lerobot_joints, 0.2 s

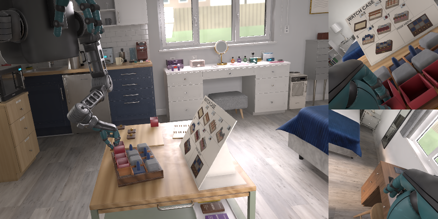R joints 77 67 -49 89 -108 83 -163, 598 -448 607, 0 0 -100, 100 0 0, 96, tips 15 -12 123, 21 106 124, 4 106 125, -13 107 122. L joints 4 11 -73 94 -37 -101 110, 294 23 90, 14 10 -99, -76 -63 -17, 0, tips 15 -39 124, 24 -53 126, 6 -53 125, -11 -43 55. Torso joints 568. Base. Camera 1032 -936 590, -42 87 -28, 91 41 -7
{"right_j1.pos": 76.6, "right_j2.pos": 66.6, "right_j3.pos": -48.9, "right_j4.pos": 89.4, "right_j5.pos": -107.7, "right_j6.pos": 83.3, "right_j7.pos": -163.1, "right_grip.pos": 100, "right_thumb_x.pos": 15.0, "right_thumb_y.pos": -12.0, "right_thumb_z.pos": 123.1, "right_index_x.pos": 21.1, "right_index_y.pos": 105.6, "right_index_z.pos": 124.2, "right_middle_x.pos": 4.0, "right_middle_y.pos": 106.3, "right_middle_z.pos": 125.3, "right_ring_x.pos": -12.5, "right_ring_y.pos": 106.7, "right_ring_z.pos": 121.6, "left_j1.pos": 3.8, "left_j2.pos": 10.9, "left_j3.pos": -73.2, "left_j4.pos": 93.8, "left_j5.pos": -37.1, "left_j6.pos": -101.3, "left_j7.pos": 110.1, "left_grip.pos": 0, "left_thumb_x.pos": 15.1, "left_thumb_y.pos": -39.1, "left_thumb_z.pos": 124.1, "left_index_x.pos": 24.0, "left_index_y.pos": -52.7, "left_index_z.pos": 125.6, "left_middle_x.pos": 6.3, "left_middle_y.pos": -52.5, "left_middle_z.pos": 125.3, "left_ring_x.pos": -10.7, "left_ring_y.pos": -42.9, "left_ring_z.pos": 55.3, "t1.pos": 568.1, "forward.pos": 0.0, "left.pos": 0.0, "turn_left.pos": 0.0}

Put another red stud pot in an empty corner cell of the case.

{"right_j1.pos": 76.6, "right_j2.pos": 66.6, "right_j3.pos": -48.9, "right_j4.pos": 89.4, "right_j5.pos": -107.7, "right_j6.pos": 83.3, "right_j7.pos": -163.1, "right_grip.pos": 100, "right_thumb_x.pos": 14.9, "right_thumb_y.pos": -12.0, "right_thumb_z.pos": 123.1, "right_index_x.pos": 21.1, "right_index_y.pos": 105.6, "right_index_z.pos": 124.3, "right_middle_x.pos": 3.9, "right_middle_y.pos": 106.3, "right_middle_z.pos": 125.3, "right_ring_x.pos": -12.6, "right_ring_y.pos": 106.7, "right_ring_z.pos": 121.6, "left_j1.pos": 3.7, "left_j2.pos": 10.6, "left_j3.pos": -73.2, "left_j4.pos": 92.1, "left_j5.pos": -37.2, "left_j6.pos": -100.1, "left_j7.pos": 110.9, "left_grip.pos": 0, "left_thumb_x.pos": 16.1, "left_thumb_y.pos": -50.8, "left_thumb_z.pos": 120.3, "left_index_x.pos": 22.5, "left_index_y.pos": -47.6, "left_index_z.pos": 123.2, "left_middle_x.pos": 5.8, "left_middle_y.pos": -46.8, "left_middle_z.pos": 122.4, "left_ring_x.pos": -10.2, "left_ring_y.pos": -42.5, "left_ring_z.pos": 55.5, "t1.pos": 568.1, "forward.pos": -0.1, "left.pos": -0.1, "turn_left.pos": 0.0}
